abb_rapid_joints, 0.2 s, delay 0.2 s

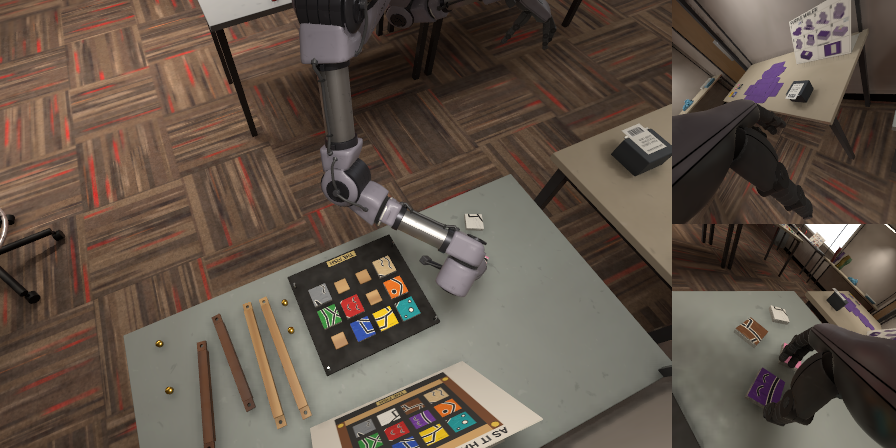R joints 7 22 75 59 -76 -82, 423 -333 60, 0 1 -100, 34 94 1, 62, tips 15 8 124, 24 85 125, 5 85 125, -11 40 66, -27 38 59. L joints -7 20 133 8 -90 22, 411 340 311, 0 0 -100, -98 -18 0, 96, tips 15 12 123, 26 -105 124, 5 -106 125, -16 -106 122, -40 -102 103. Torso joints 647. Base. Camera 304 -801 1031, -22 44 -87, 92 38 -5
T_ROB_R: MoveAbsJ [7.1,21.6,75.3,58.8,-76.4,-82.3], vmax, fine, tool0;
T_ROB_R: g_MoveTo 62.3;
T_ROB_R: Set_thumb [14.8,7.9,124.1];
T_ROB_R: Set_index [24.0,85.1,125.3];
T_ROB_R: Set_middle [5.0,85.3,125.1];
T_ROB_R: Set_ring [-11.3,39.8,66.2];
T_ROB_R: Set_little [-27.0,37.6,59.2];
T_ROB_L: MoveAbsJ [-6.9,20.0,133.3,8.5,-89.6,21.9], vmax, fine, tool0;
T_ROB_L: g_MoveTo 96.0;
T_ROB_L: Set_thumb [15.0,12.0,123.1];
T_ROB_L: Set_index [25.9,-105.5,124.4];
T_ROB_L: Set_middle [5.0,-106.2,125.3];
T_ROB_L: Set_ring [-16.1,-106.3,121.7];
T_ROB_L: Set_little [-39.7,-102.1,103.2];
Set_torso [646.7];
Set_base [0.0,0.0,0.0];

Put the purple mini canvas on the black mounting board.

T_ROB_R: MoveAbsJ [7.9,20.9,73.9,58.0,-75.9,-83.5], vmax, fine, tool0;
T_ROB_R: Set_thumb [14.9,7.8,124.2];
T_ROB_R: Set_index [23.6,85.3,125.3];
T_ROB_R: Set_middle [5.0,85.4,125.1];
T_ROB_R: Set_ring [-11.3,39.8,66.3];
T_ROB_R: Set_little [-27.4,37.6,58.9];
T_ROB_L: MoveAbsJ [-6.9,20.2,133.3,8.7,-89.6,22.1], vmax, fine, tool0;
T_ROB_L: Set_index [25.9,-105.4,124.4];
